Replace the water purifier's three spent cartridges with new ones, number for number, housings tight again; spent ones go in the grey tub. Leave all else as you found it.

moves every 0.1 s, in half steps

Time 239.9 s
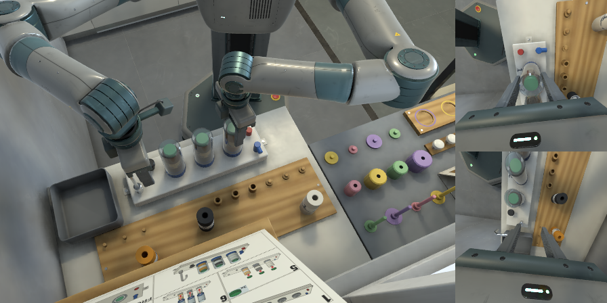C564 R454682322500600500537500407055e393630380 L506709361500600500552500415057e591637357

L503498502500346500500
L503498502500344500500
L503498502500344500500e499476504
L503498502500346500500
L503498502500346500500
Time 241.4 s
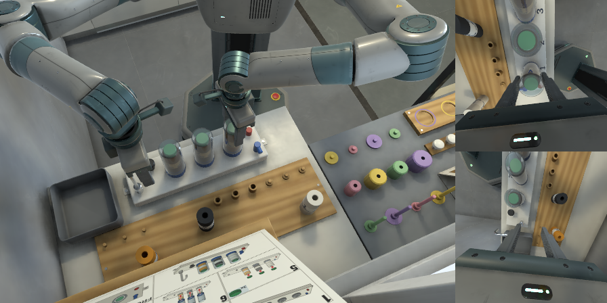C564 R454682322500600500537500407055e393630380 L506709361500600500449500586057e588620361

L502498504500346500500e489464511
L502498504500346500500
L502498504500346500500
L502498504500346500500e485458516
L502498504500346500500
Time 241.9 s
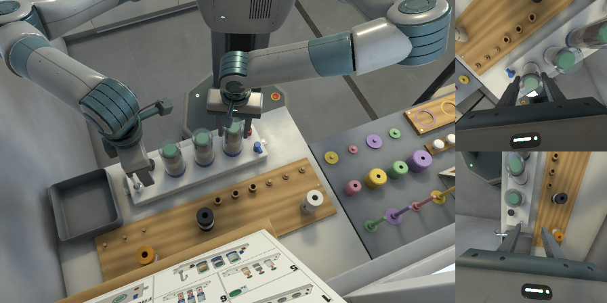C564 R454682322500600500537500407055e393630380 L506709361500600500400500499057e586612364

L502498504500346500500
L502498504500346500500
L502498504500346500500e475450523
L502498504500354500500
L502498504500394500500
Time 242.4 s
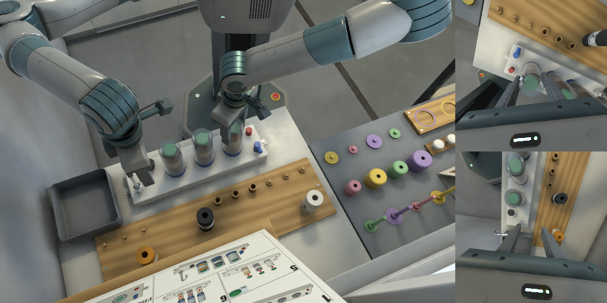C564 R454682322500600500537500407055e393630380 L506709361500600500449500414057e582603368

L502498504500438500500
hold
hold
hold
hold
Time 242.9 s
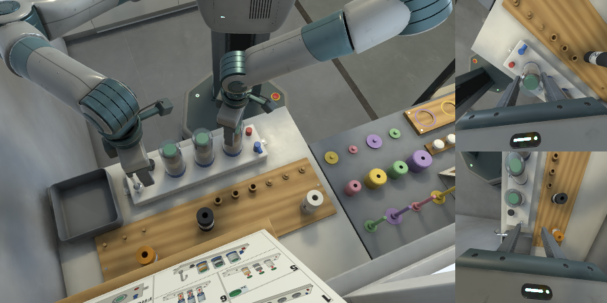C564 R454682322500600500537500407055e393630380 L506709361500600500465500406057e580600370

L502498504500546500510
L502498504500594500500
L503498502500632500500
L503500500500648500500
L503500500500652500500
